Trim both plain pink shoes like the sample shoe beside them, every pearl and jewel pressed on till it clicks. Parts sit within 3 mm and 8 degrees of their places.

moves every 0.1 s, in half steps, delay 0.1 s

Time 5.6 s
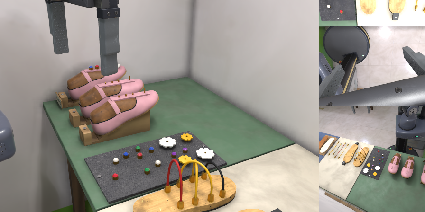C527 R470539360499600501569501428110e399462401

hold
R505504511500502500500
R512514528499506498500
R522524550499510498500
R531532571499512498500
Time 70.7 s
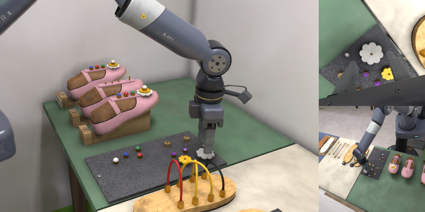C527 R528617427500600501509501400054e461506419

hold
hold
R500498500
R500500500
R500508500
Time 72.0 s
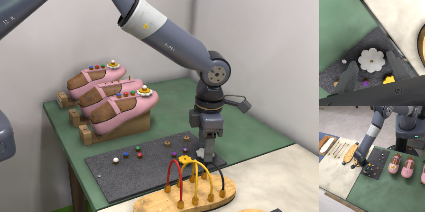C527 R529623427500600501509501400054e464510419

hold
hold
hold
R497494499
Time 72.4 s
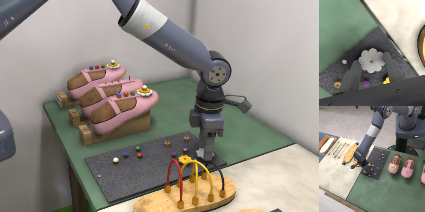C527 R529623427500600501509501400042e464510419

R497478499500500500495
R496458501
R488434511
R478418524
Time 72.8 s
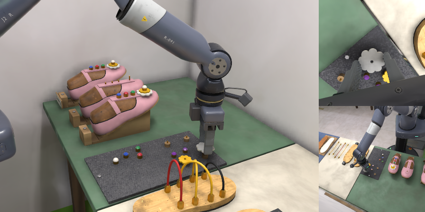C527 R528614428500600501509501400042e460504420

R466418542
R451428557
R444442567
R440454572
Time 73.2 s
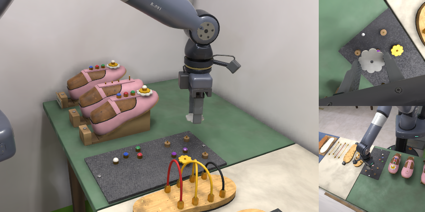C527 R519599440500600500509500400042e450491425

R438464576
R437468578
R436476577
R433480579
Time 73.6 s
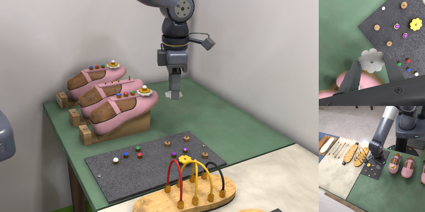C527 R507592455500600500509500400042e443485430

R434484581
R434488581
R435492580
R434496581
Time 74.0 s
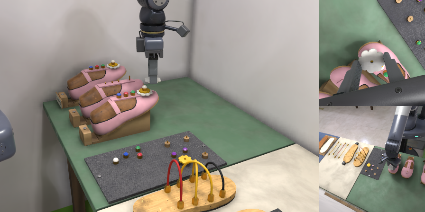C527 R492589473500600500509500400042e434481438

R434502578
R438506576
R451514560
R468520538501498502500
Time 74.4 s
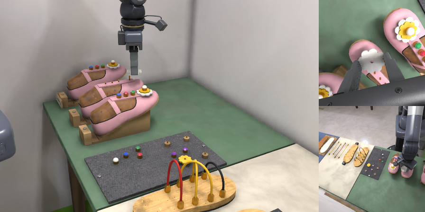C527 R478591491500600499509499400042e426480448

R485514517
hold
R499498498502500499500
hold
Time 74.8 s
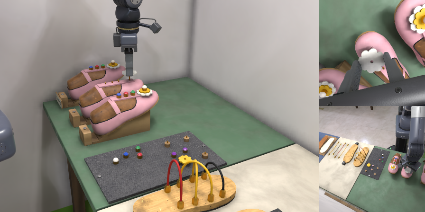C527 R476593493500600500510500400042e426481450

hold
R501504497
R501508497
R499510496
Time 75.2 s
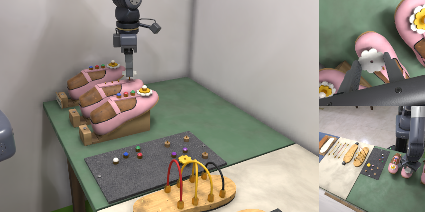C527 R476594493500600500510500401042e426481449

R498510497
R499510498
R500512500
R499514498
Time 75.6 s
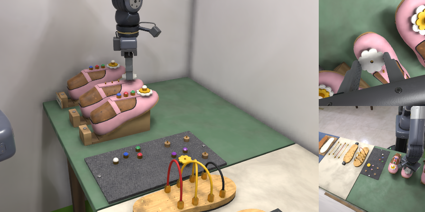C527 R476596493500600500510500400042e427482450

R499514498
hold
hold
hold
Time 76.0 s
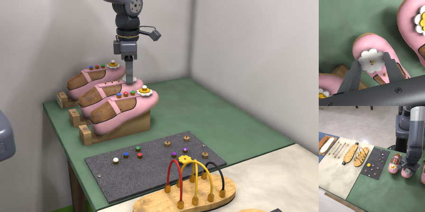C527 R476599493500600500510500400042e428483451

hold
R499498498500500500510
hold
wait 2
R501496497
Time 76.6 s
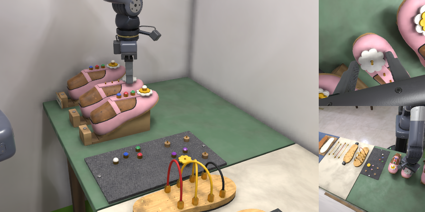C527 R476599493500600500510500400052e428483451

R499476496
R505454489
R518446462
R535450433500500500489
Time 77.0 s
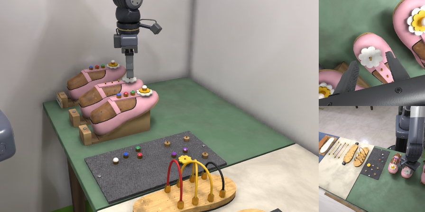C527 R477592491500600500510500401052e427481449

R544462415
R547478408
R549488404
R549496404
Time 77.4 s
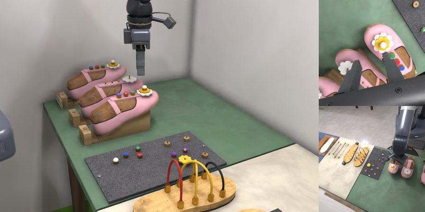C527 R488585470500600501510501401041e428476436

R550504406497502499500
R550510406
R548516407
R547522408
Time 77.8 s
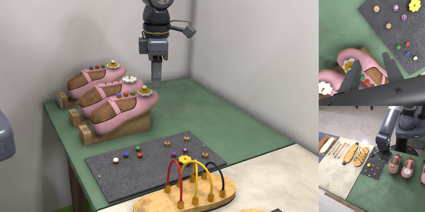C527 R499587450500600500509500400041e435478428

R546530411
R546540414
R543550420
R541560424
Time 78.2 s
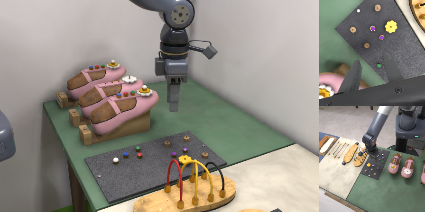C527 R509596431500600500509500400041e444484420

R532574437
R524582453
R514576471
R505560487
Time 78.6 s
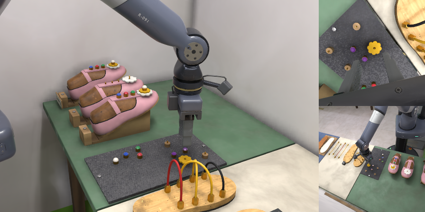C527 R515611421499600500509500400041e452493416

R502530496
R499508498
hold
R498498501
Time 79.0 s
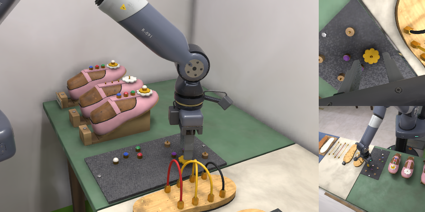C527 R515617419500600500509500400041e456498415

hold
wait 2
R497498502
hold
hold
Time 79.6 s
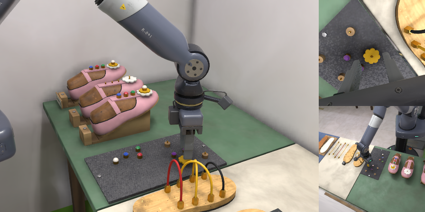C527 R515617420500600500509500400041e456497416

R499498498
hold
R499504498
R497514499
R498520501
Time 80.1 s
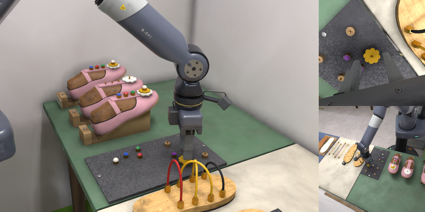C527 R515619420500600500509500400041e457498416

R498520501
R497516499
R499510498
R500504500
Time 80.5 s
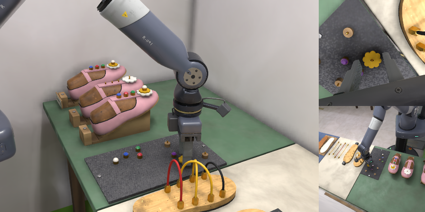C527 R515622420500600500509500400041e458500416

hold
hold
R497498499500500500484
hold
hold
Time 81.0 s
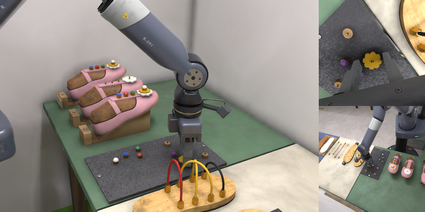C527 R515623420500600500509500400036e458501416

hold
R499496498
R499480498
R497458502500500500494
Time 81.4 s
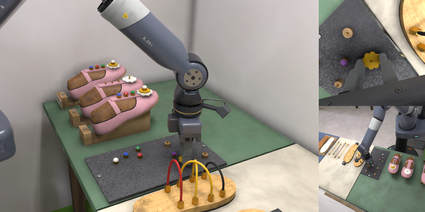C527 R515622420500600500509500400029e458500416

R492430513500496500500
R485412524500490500500
R475412541500488500500
R465422559500488500500
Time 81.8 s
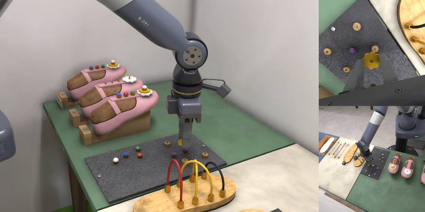C527 R514609423500600500513500401029e452492417

R460436573500488500500
R455446581501488502500
R453458585501488502500
R452466586500490500500
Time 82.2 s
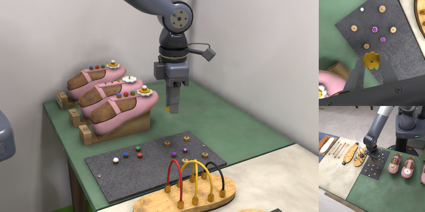C527 R504593440500600500523500403029e439481425

R449472590500490500500
R449478590501488502500
R450484591503488501500
R450490591502488499500
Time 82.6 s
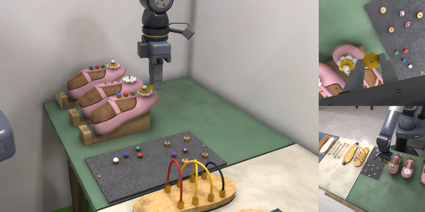C527 R495588458500600499530499405029e433478432

R450496591500488500500
R449500592501488502500
R449508590501490502500
R452516586503490501500
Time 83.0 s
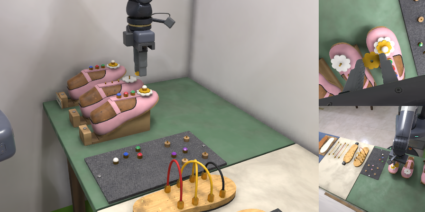C527 R484587478500600499539499408029e427477440

R464526565502488499500
R478530539500488500500
R490518517
hold
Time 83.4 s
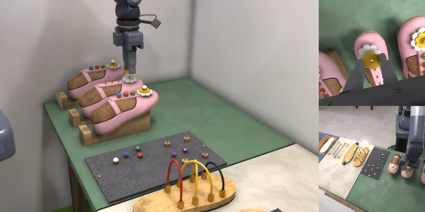C527 R476593493500600499547499412029e426481449

R501498497
hold
hold
hold
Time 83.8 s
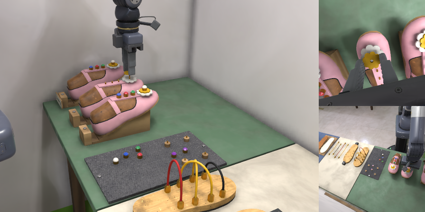C527 R476593493500600500547500412029e426481449

hold
R501498497
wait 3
R501504497
R501508497
R499510498
R499510498
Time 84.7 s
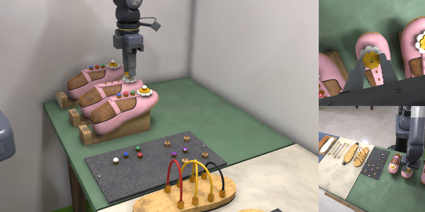C527 R476594493500600500547500412029e427481450

R499510498
R501510497
R499508498
R499508498
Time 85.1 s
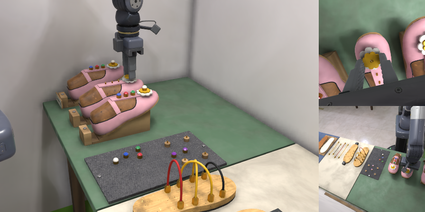C527 R476596493500600500547500412029e428482450

hold
hold
hold
R499498498502500499510
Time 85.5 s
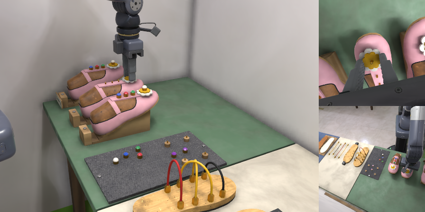C527 R476597493500600500547500412029e428483451

hold
hold
hold
R499488496
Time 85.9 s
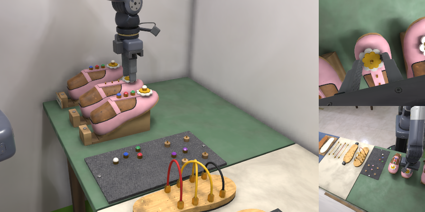C527 R476597493501600500547500412039e428482450

R499468488
R498456465
R495458431
R494470405500500500485
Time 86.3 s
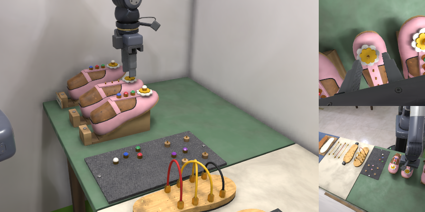C527 R476592490501600500547500412039e425479447

R495482395
R495496395498500501500
R492504392
R493510394
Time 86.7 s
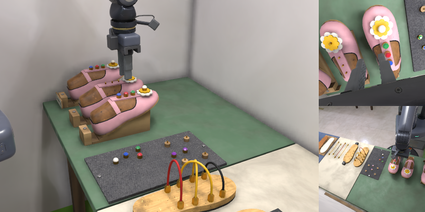C527 R475588465500600500547500412024e421471432

R493516394
R493526396
R493534401
R494544405
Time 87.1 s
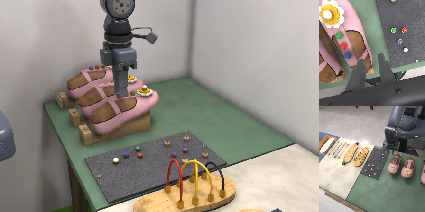C527 R473592442500600501547501412024e421469423

R496556411
R496568423
R496580437
R498578458
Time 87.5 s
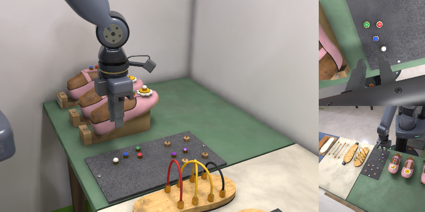C527 R472606424500600501547501412024e432475417

R498570475
R499546491
R499518498
hold
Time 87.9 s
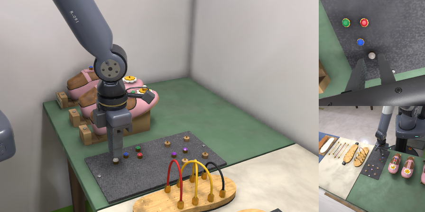C527 R472619419500600500547501412024e441481416

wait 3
R498500501
hold
hold
R498498501
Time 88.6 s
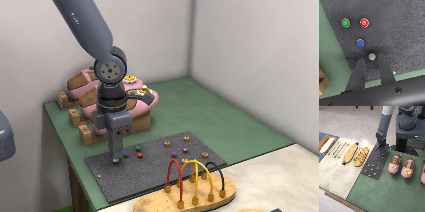C527 R472619420500600500547500412024e441481416

hold
R500500500
R500510500
R499518498
R499522498
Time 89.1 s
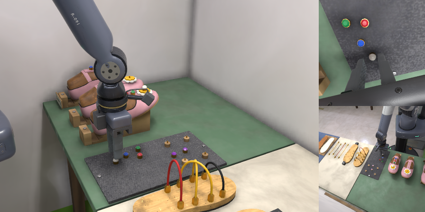C527 R472620420500600500547500412024e442482416

R499524498
R500518500
R500508500
hold
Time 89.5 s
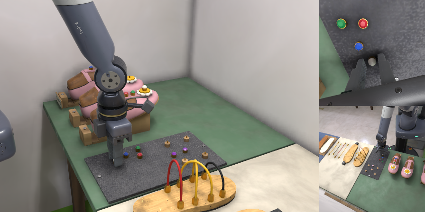C527 R472625419500600500547500412024e445485417

hold
R500500500500500500476
hold
hold
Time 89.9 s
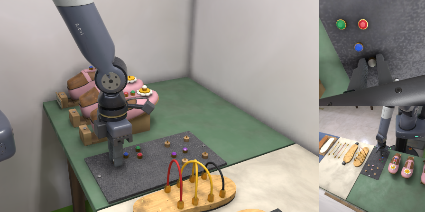C527 R472625420500600500547500412014e446485417

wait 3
R499498498
R499496498
R497484499
R498466501
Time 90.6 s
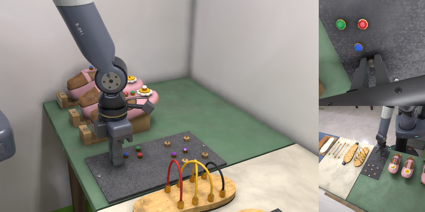C527 R472625419500600500547500412013e446485417

R499444506
R499422513
R499412527
R501412545
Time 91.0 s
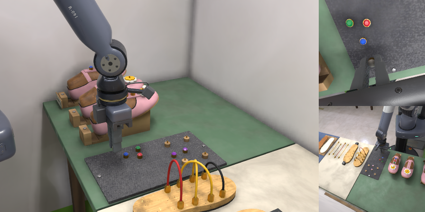C527 R472613421500600500547500412013e436477417

R502422561
R503434573
R504444582
R505454586
